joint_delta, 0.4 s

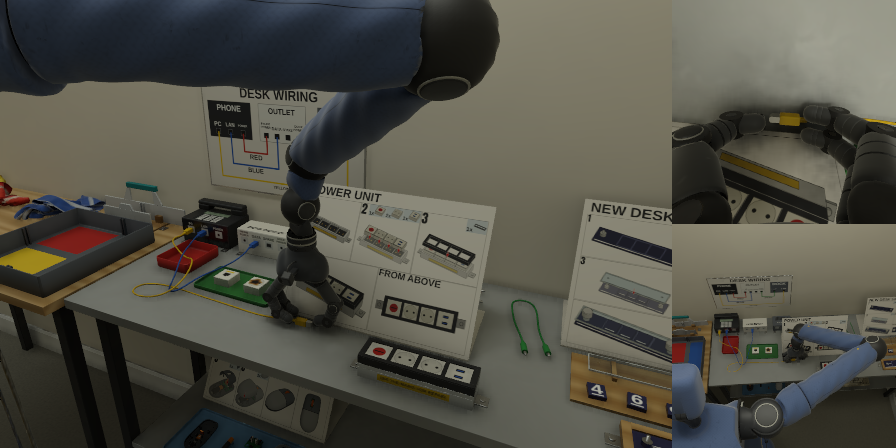R joints 91 64 -123 117 -61 -14 46, 565 -431 11, 0 0 -100, -5 100 0, 43, tips 0 -34 159, 15 32 160, -15 32 161. Torso joints 794. Base. Camera -196 -862 593, 84 39 -38, 42 -91 0

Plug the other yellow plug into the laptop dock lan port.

R492499500495508495496501t500500500i500499500m500500500 B500500500
